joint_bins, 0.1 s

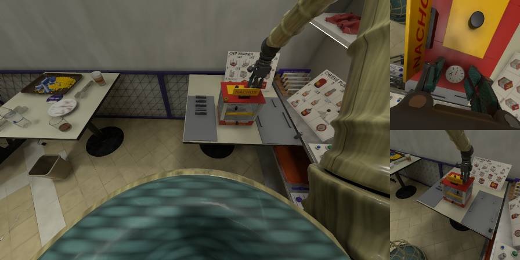R joints 135 9 -6 90 -2 -44 82, 821 -354 263, 1 0 -100, 100 -1 1, 56. Torso joints 678. Base. Camera 123 0 766, 58 1 -81, 1 -100 0

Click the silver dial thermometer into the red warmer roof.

132 127 127 129 128 124 128 126 128 128 128 128
